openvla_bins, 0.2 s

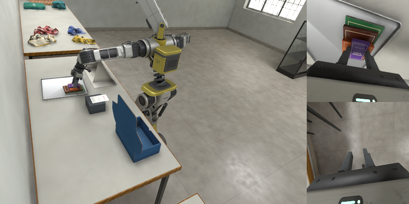R -58 -467 1907, -35 54 77, 80 -26 55, 32. L -605 -134 1471, -43 82 39, 49 57 -66, 43. Base. Camera 892, 14 -80 -58

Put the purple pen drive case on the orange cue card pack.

128 128 128 128 128 128 74 128 128 128 128 128 128 162 128 128 128
